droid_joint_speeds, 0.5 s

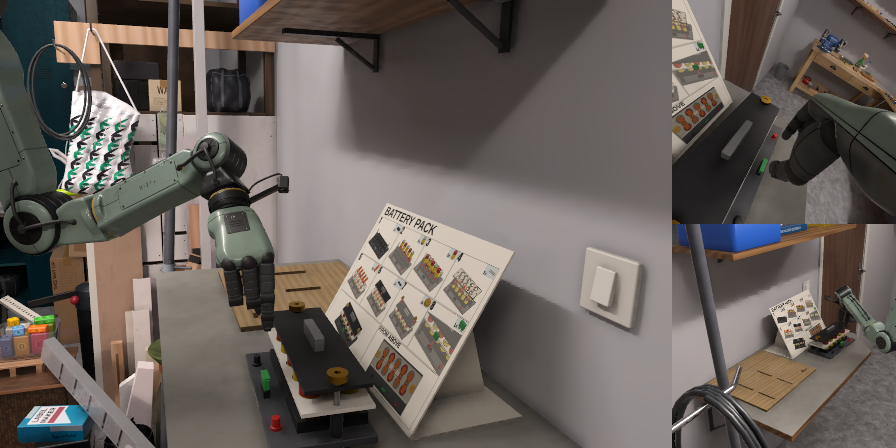R joints 67 11 106 -32 -93 62, 199 -527 151, 9 -11 -99, -70 -71 2, 27, tips 19 24 148, 19 88 150, 8 52 86, -13 48 77. Torso joints 790. Base. Camera -422 -1006 453, 85 49 -20, 50 -87 2

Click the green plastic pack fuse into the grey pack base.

[0.00, 0.02, 0.04, 0.00, -0.06, -0.04, 0.76, 0.000, 0.000, 0.000, 0.000, 0.000, 0.000, 0.002, -0.002, 0.002, 0.001, 0.000, 0.003, 0.000, 0.000, 0.000, 0.000]
